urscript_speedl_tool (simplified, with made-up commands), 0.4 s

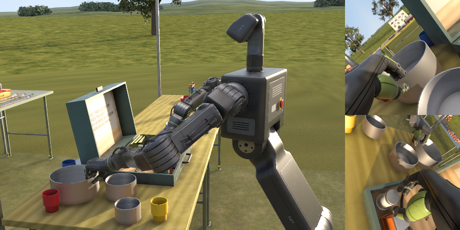R -44 557 1462, 0 100 -3, -85 -2 -52, 31, tips 15 23 125, 24 69 126, 6 70 125, -10 40 66, -22 40 59. L -327 587 1295, -39 90 20, 80 44 -41, 0, tips 15 -42 124, 23 -56 125, 6 -55 126, -10 -41 57, -21 -40 52. Base. Camera 668, 0 24 97, 100 2 0

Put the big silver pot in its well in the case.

right: speedl(in_tool([-0.172, -0.154, -0.026, -0.15, -0.07, 0.56]), a=5)
right: rq_move(181)
right: set_thumb([0.000, 0.007, -0.001])
right: set_index([-0.001, -0.005, 0.002])
right: set_middle([0.000, -0.005, 0.002])
right: set_ring([0.000, 0.000, 0.000])
right: set_little([0.000, 0.000, 0.000])
left: speedl(in_tool([0.003, -0.053, -0.109, 0.07, 0.01, 0.00]), a=5)
left: rq_move(255)
left: set_thumb([0.000, 0.000, 0.000])
left: set_index([0.000, 0.000, 0.000])
left: set_middle([0.000, 0.000, 0.000])
left: set_ring([0.000, 0.000, 0.000])
left: set_little([0.000, 0.000, 0.000])
set_base([0.000, 0.000, 0.000])
